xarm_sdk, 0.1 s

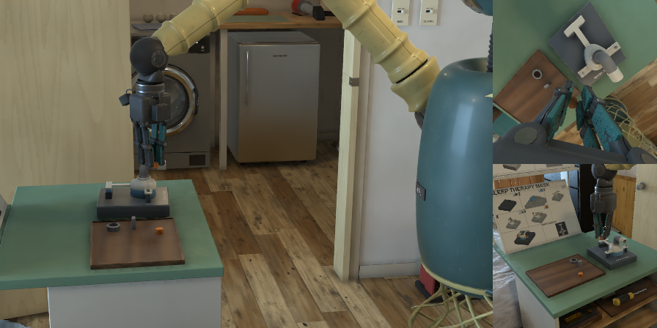R 802 -117 154, 1 0 -100, -83 -56 -1, 17. Camera 793 1699 683, -11 -95 -29, -99 11 1
arm.set_servo_cartesian([802.3, -116.5, 153.8, -179.6, 0.1, -56.1])
arm.set_gripper_position(127)

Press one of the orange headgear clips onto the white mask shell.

arm.set_servo_cartesian([804.4, -163.1, 157.8, -179.6, 0.0, -67.0])
arm.set_gripper_position(2)
